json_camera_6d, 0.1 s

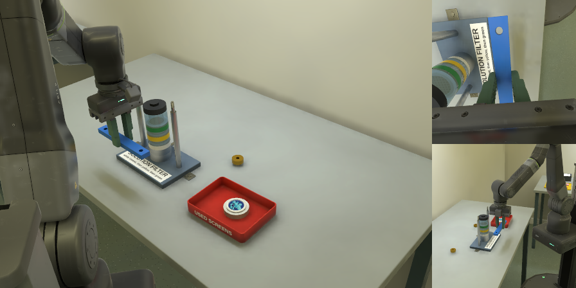R -216 -13 1042, 4 84 54, -70 41 -58, 23. Camera 668, -4 -84 -55
{"arm": {"position": [-0.216, -0.013, 1.042], "rotation": [0.708, 0.359, -0.608, -0.705, 0.412, -0.578], "gripper": 0.023}}

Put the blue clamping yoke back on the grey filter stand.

{"arm": {"position": [-0.197, -0.067, 1.032], "rotation": [0.709, 0.358, -0.608, -0.704, 0.413, -0.577], "gripper": 0.001}}
